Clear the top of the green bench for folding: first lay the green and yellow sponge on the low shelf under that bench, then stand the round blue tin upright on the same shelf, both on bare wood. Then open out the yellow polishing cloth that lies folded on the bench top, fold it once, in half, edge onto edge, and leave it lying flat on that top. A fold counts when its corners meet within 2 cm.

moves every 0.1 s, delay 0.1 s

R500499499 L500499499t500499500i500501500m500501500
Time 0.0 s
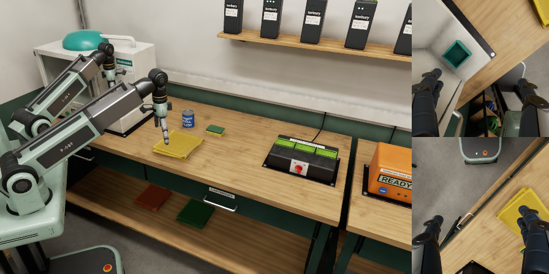C532 R453674525500600500467500594126t500425646i512574647m488574647e434622512 L376675622500600500533500406126t500575645i512426647m488426647e364624603

R501501495500501500500 L508501498501499499500t500495502i500504502m500504502
R502503488500503499500 L520505496503497497500t500483505i500513504m500513504
R504506478501505498500 L537510494505495494500t500494502i500505502m500505502
R505508469501507497500 L553515491507493491500t500483503i500513503m500513503
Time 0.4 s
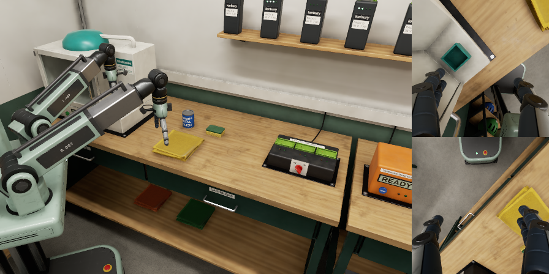C532 R454674523501600500469500595126t500425646i512574647m488574647e434622510 L381677622502600502536501407113t500564649i512434649m488434649e366626601

R506510463502508497500 L564518489508491489500t500507497i500495498m500495498
R506511460501508497500 L570520488509491488500t500495500i500504500m500504500
R507512459501509496500 L572520488509490487500t500509497i500492497m500492497
R507513458501509496500 L572520488510490487500t500508497i500495497m500495497
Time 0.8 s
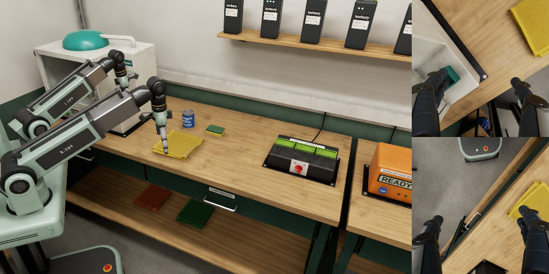C532 R456678511504600502477499597126t500425646i512574647m488574647e433626499 L401683619513598512545505411110t500563648i512436649m488436649e377631594

R507513458501509496500 L573520487510491487500
R506513458501509496500 L573520487510491486500
R506513458501509496500 L573521487510491486500
R506513458501509496500 L573521487510491485500
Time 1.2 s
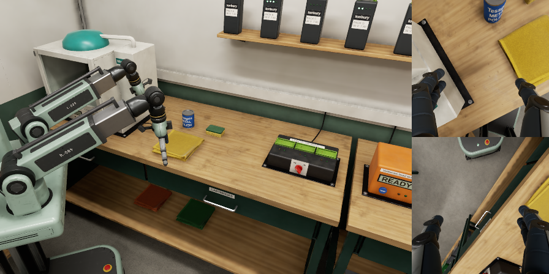C532 R458682498509600503487499599126t500425646i512574647m488574647e432630487 L424689616524594524554508416124t500571646i512430646m488430646e390638586

R506513458501509496500 L572521486511492485500
R506512458501510496500 L573521486511492485500
R505512457501510496500 L573522486511492485500
R505512457501510496500 L573522486511492485500
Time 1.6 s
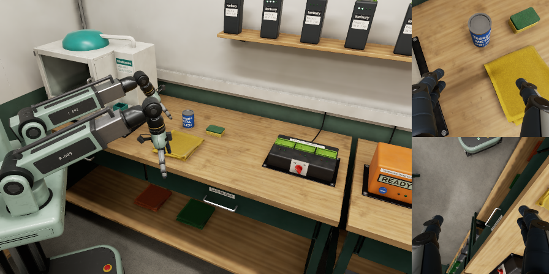C532 R460686487513599503496498600126t500425646i512574647m488574647e430633479 L444695613533587536562508422124t500572645i512430646m488430646e401645580

R505513457501509495500 L572523486511493485500
R505513458501509495500 L572524486511493485500
R505513458501510495500 L572526487511494484500
R504513458501510496500 L571527488511494484500
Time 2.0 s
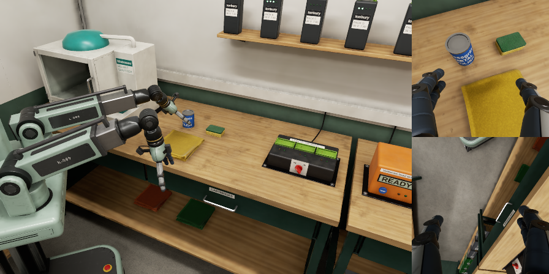C532 R462690472518598503507496600126t500425646i512574647m488574647e428638466 L470703609543575550570507429124t500572645i512430646m488430646e420659569

R504512458501510495500 L570530489511494484500
R504512458501510495500 L569532489511495484500
R504511461501509496500 L562531491510495485500
R503509466501508496500 L553528492508496487500
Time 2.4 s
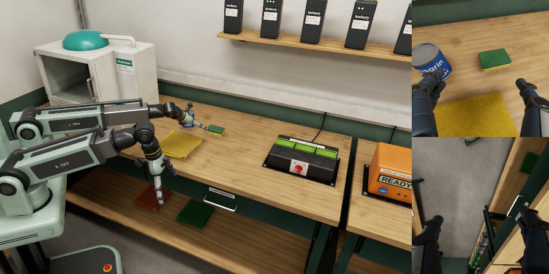C532 R464694459523597502517494598126t500425646i512574647m488574647e426642456 L491712606551561561575503434124t500572645i512430646m488430646e436674562

R502507476 L538521495506498491500
R501503486500503498500 L522512497
hold
hold
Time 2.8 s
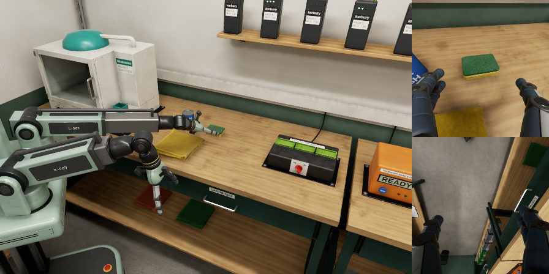C532 R465696453526597502522493597126t500425646i512574647m488574647e425644451 L501718605554553565577501436124t500572645i512430646m488430646e444682559

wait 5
L499499501
R499498501 L499498501
hold
hold
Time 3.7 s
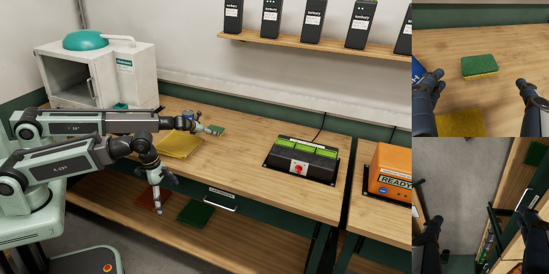C532 R465696453526597501522493597126t500425646i512574647m488574647e425644451 L501718605554553565577500436124t500572645i512430646m488430646e444682559

R500499500
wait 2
L505505506
L510510512
L516518520500500499500
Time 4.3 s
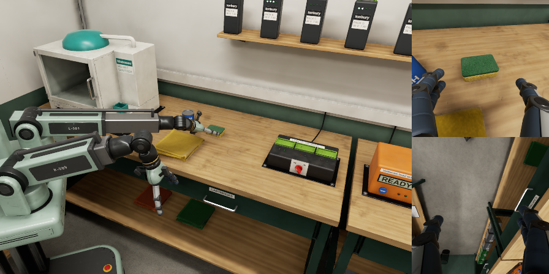C532 R465696453526597501522493597126t500425646i512574647m488574647e425644451 L502719607554553565577500436124t500572645i512430646m488430646e445683561

L521521524t500494500i500506500m500506500
L522521525
L521518524t500495500i500505500m500505500
L517514520t500499500i500501500m500501500
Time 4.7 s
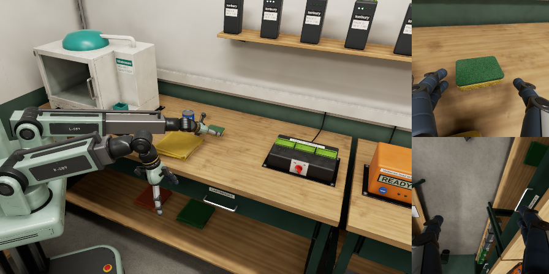C532 R465696453526597501522493597126t500425646i512574647m488574647e425644451 L508725614555553565577500436112t500566646i512436646m488436646e451689567

L512510515t500497501i500504501m500504501
L508505509t500499500i500501500m500501500
Lt500496501i500504501m500504501
Lt500500499i500499500m500499500
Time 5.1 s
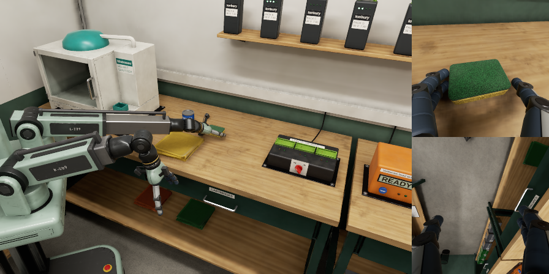C532 R465696453526597501522493597126t500425646i512574647m488574647e425644451 L512728618555553565577500436108t500564646i512438647m488438647e454691571

Lt500496500i500505500m500505500
Lt500490499i500510499m500510499
Lt500489500i500511500m500510500
Lt500492500i500504500m500504500
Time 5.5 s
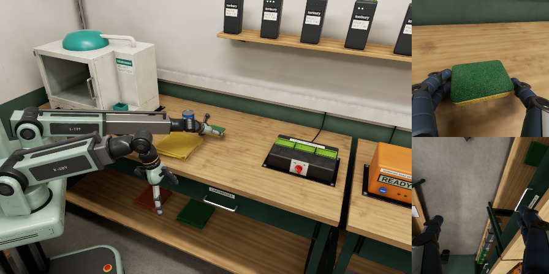C532 R465696453526597501522493597126t500425646i512574647m488574647e425644451 L512728618555553565577500436092t500555646i512446647m488447647e455691571

Lt500500501
Lt500498501i500506500m500506500
Lt500490501i500512500m500512500
Lt500484500i500515500m500515500
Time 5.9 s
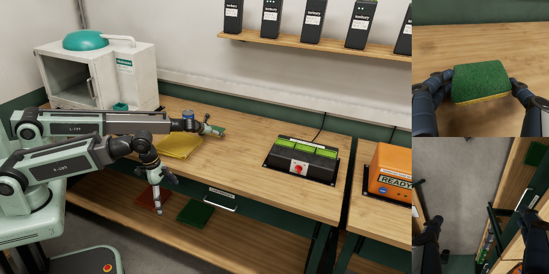C532 R465696453526597501522493597126t500425646i512574647m488574647e425644451 L512728618555553565577500436089t500555646i512449647m488449647e455691571

Lt500484499i500514499m500515499
Lt500487499i500512499
Lt500492499i500508499m500508499
Lt500495500i500506500m500506500
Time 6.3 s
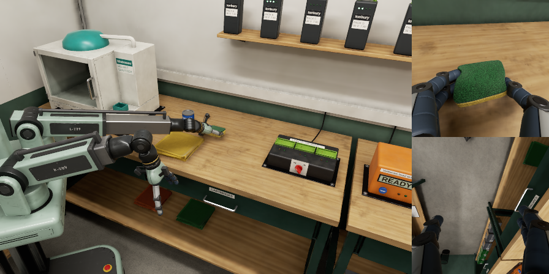C532 R465696453526597501522493597126t500425646i512574647m488574647e425644451 L512728618555553565577500436069t500545646i512459646m488459646e455691571

Lt500496500
hold
Lt500497500i500504500m500505500
Lt500498500i500503500m500504500
Lt500498500m500503500
Lt500498500i500503500
L500500499i500503500
hold
Lt500497500i500503500m500503500
hold
Li500503500
Lt500497500
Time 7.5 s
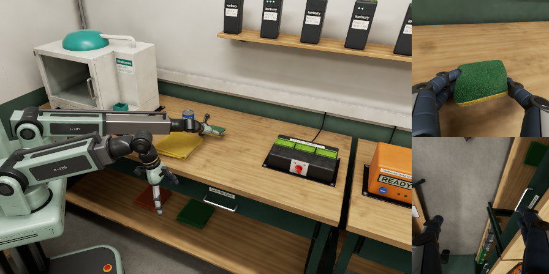C532 R465696453526597501522493597126t500425646i512574647m488574647e425644451 L512728618555553565577500436075t500550645i512458647m488458647e455691571

hold
L499493498
L495483495
L492472491
L490466489
L489467485499500500500i500503500
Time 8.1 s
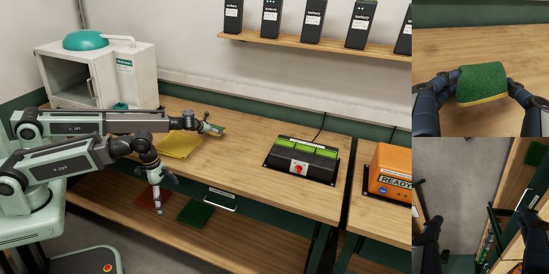C532 R465696453526597501522493597126t500425646i512574647m488574647e425644451 L510722616555553565577500436075t500550645i512458647m488458647e453686569

L488471479499501500500
L485474469498503501500
L481474458497504501500
R499499500 L477475448495505502500
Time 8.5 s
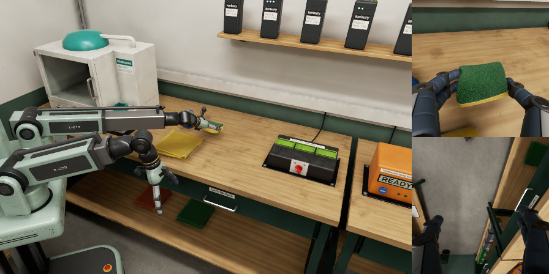C532 R465696453526597501522493597126t500425646i512574647m488574647e425644451 L506713607556554563575499434075t500550645i512458647m488458647e448678563

L474478441494506502500
L472481438494506502500
L470486437494507502500
L470489436494507502500
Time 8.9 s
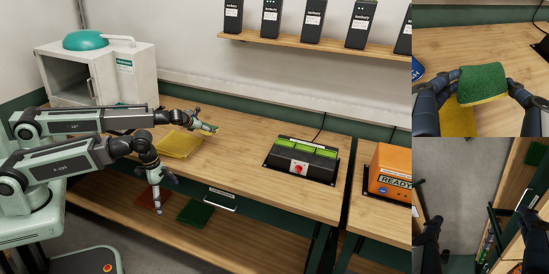C532 R465696453526597501522493597126t500425646i512574647m488574647e425644451 L499707591558558557572497430075t500550645i512458647m488458647e440672553

R499500500 L469493436493507503500
L470496435493507503500
L469499436493507503500
L469501436493507503500
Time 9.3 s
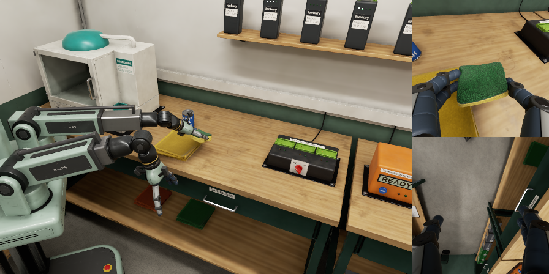C532 R465696453526597501522493597126t500425646i512574647m488574647e425644451 L490705570561563548566493425075t500550645i512458647m488458647e429667540

L468504436493507504500
R499499501500500499500 L469506436492508504500
L469509437492508504500
L469512438492508504500
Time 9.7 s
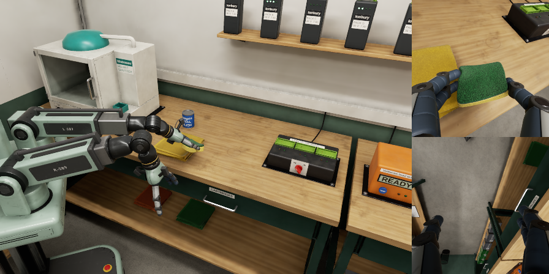C532 R464696453526596501522493597126t500425646i512574647m488574647e424644451 L479707547562569537560489420075t500550645i512458647m488458647e417665525

L469516439493509504500
L470522442493509505500
L471529444492510505500
R499500500 L474537450492510505500
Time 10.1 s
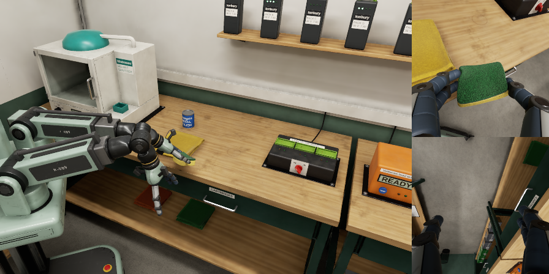C532 R464696453527596501522493597126t500425646i512574647m488574647e424644451 L471713531562574527554486417075t500550645i512458647m488458647e410666518

L477545455492510505500
L480553463493509505500
L483559469493509505500
L486563476493509505500
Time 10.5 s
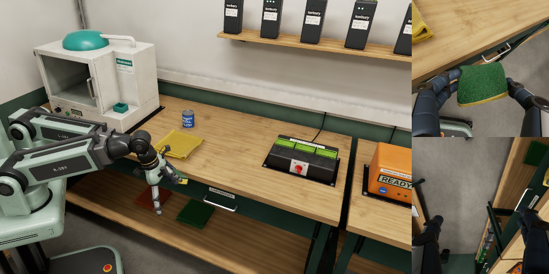C532 R464696453527596501522492597126t500425646i512574647m488574647e424644451 L464727516560579515546482413075t500550645i512458647m488458647e404674512

L488565480494509505500
L491561484495508504500
L493554488496506503500
L495540492496504502500
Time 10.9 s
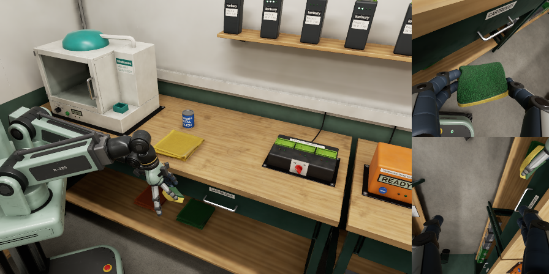C532 R464696453527596501522492597126t500425646i512574647m488574647e424644451 L461749509557582504538478410075t500550645i512458647m488458647e402692511

R499499501 L496523496
hold
hold
L500500500
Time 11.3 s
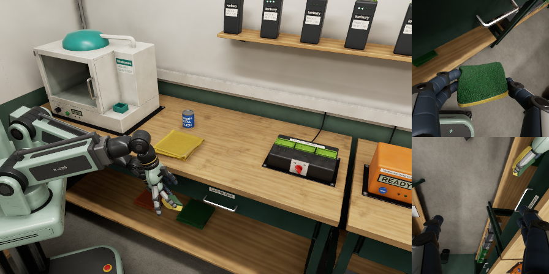C532 R464696453527596501522493597126t500425646i512574647m488574647e424644451 L460755508556583501536476410075t500550645i512458647m488458647e402696512

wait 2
R500500500 L500500500
R500502500 L500502500
R500506500e499507500 L500506500e500506500
R500510500e500511501 L500510501e500511500
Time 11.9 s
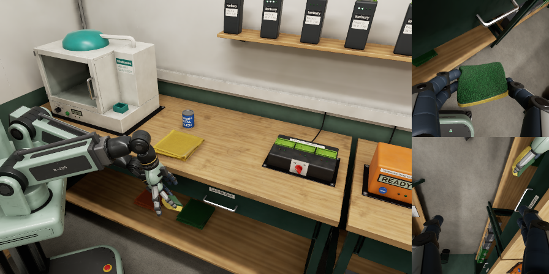C532 R464697453527596501522492597126t500425646i512574647m488574647e424645451 L460756508556583501536476410075t500550645i512458647m488458647e402697512

R500515500e499517501 L500515501e499515500
R500519500e499520501 L500519501e500519500
R500523501e499524501 L500523500e500524500
R500528501e499529501 L500528500e500528500
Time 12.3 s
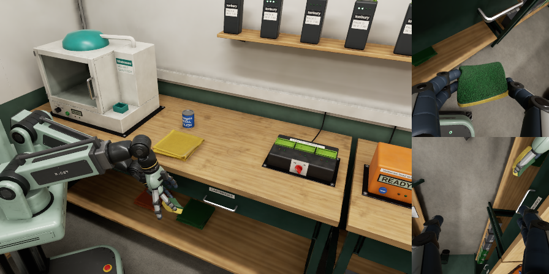C532 R464703453527596501522493597126t500425646i512574647m488574647e424650451 L460761508556583501536476410075t500550645i512458647m488458647e402703512

R500531501e499532501 L500531500e500532500
R500535500e499535500 L500535500e500535500
R500536500e499536500 L500536500e500535500
R500533500e499533500 L500533500e500533500
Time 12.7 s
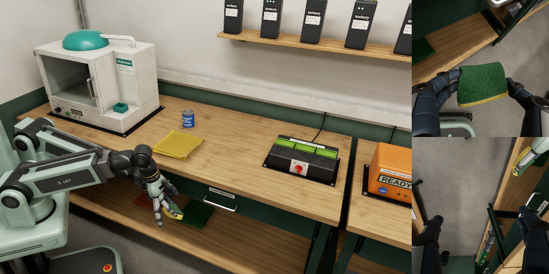C532 R464712453527596501522493597126t500425646i512574647m488574647e424658451 L460770508556583501536476410075t500550645i512458647m488458647e402710512

R500531500e499532500 L500531500e500532500
R500531500e499532501 L499531501e500532500
R500531500e499532501 L499531501e500532500
R500531501e499532501 L500531501e500531500
